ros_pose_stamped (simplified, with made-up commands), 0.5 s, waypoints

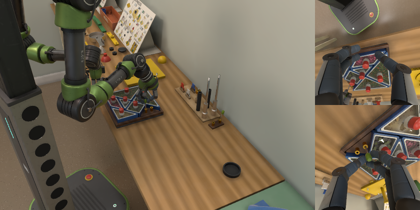R 391 -150 897, 5 22 -97, -66 74 13, 1, tips 0 -10 145, 12 14 147, -12 3 144. L 255 45 910, -2 -3 -100, 62 79 -4, 32, tips 0 25 145, 12 -24 147, -12 -24 146. Base. Camera -346 -1024 1774, 53 57 -62, 73 -68 0
right_pose: {position: {x: 0.3913, y: -0.1496, z: 0.8965}, orientation: {x: -0.350, y: 0.930, z: 0.094, w: 0.062}}
right_gripper: {position: 0.0011}
right_thumb: {thumb_x: 0.0000, thumb_y: -0.0098, thumb_z: 0.1455}
right_index: {index_x: 0.0115, index_y: 0.0143, index_z: 0.1473}
right_middle: {middle_x: -0.0115, middle_y: 0.0026, middle_z: 0.1445}
left_pose: {position: {x: 0.2552, y: 0.0451, z: 0.9104}, orientation: {x: -0.327, y: -0.945, z: 0.019, w: 0.006}}
left_gripper: {position: 0.0319}
left_thumb: {thumb_x: 0.0000, thumb_y: 0.0250, thumb_z: 0.1455}
left_index: {index_x: 0.0115, index_y: -0.0241, index_z: 0.1466}
left_middle: {middle_x: -0.0115, middle_y: -0.0240, middle_z: 0.1465}
base: {forward: 0.0000, left: 0.0000, turn_left: 0.000}

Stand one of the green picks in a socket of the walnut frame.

right_pose: {position: {x: 0.3912, y: -0.1489, z: 0.8981}, orientation: {x: -0.350, y: 0.930, z: 0.094, w: 0.062}}
right_gripper: {position: 0.0262}
right_thumb: {thumb_x: 0.0000, thumb_y: -0.0222, thumb_z: 0.1452}
right_index: {index_x: 0.0115, index_y: 0.0227, index_z: 0.1467}
right_middle: {middle_x: -0.0115, middle_y: 0.0199, middle_z: 0.1466}
left_pose: {position: {x: 0.2556, y: 0.0451, z: 0.9104}, orientation: {x: -0.327, y: -0.945, z: 0.019, w: 0.007}}
left_gripper: {position: 0.0322}
left_thumb: {thumb_x: 0.0000, thumb_y: 0.0258, thumb_z: 0.1454}
left_index: {index_x: 0.0115, index_y: -0.0240, index_z: 0.1465}
left_middle: {middle_x: -0.0115, middle_y: -0.0240, middle_z: 0.1464}
base: {forward: 0.0000, left: 0.0001, turn_left: 0.000}
